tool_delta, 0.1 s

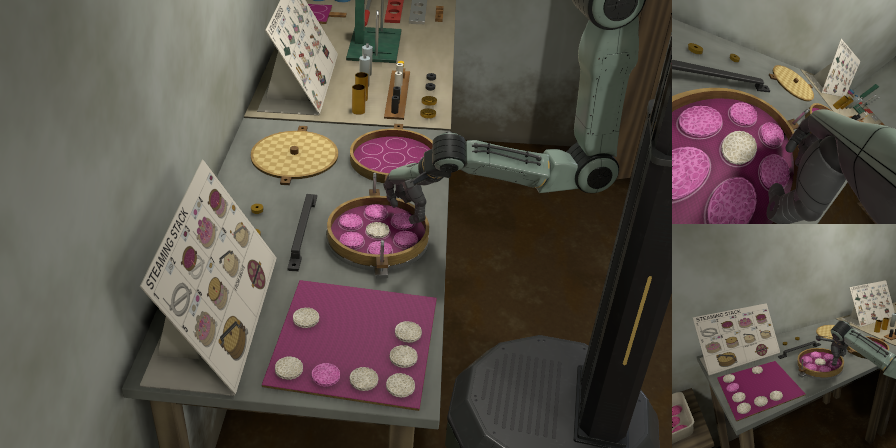R 159 1168 1611, 0 100 0, -52 0 85, 36, tips 20 18 137, 20 95 138, 8 52 86, -13 48 77. Base. Camera 1214, 0 60 80, 100 0 0

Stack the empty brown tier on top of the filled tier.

R500500477500500500501t500501500i500501500m500500503r500500502 B500500500
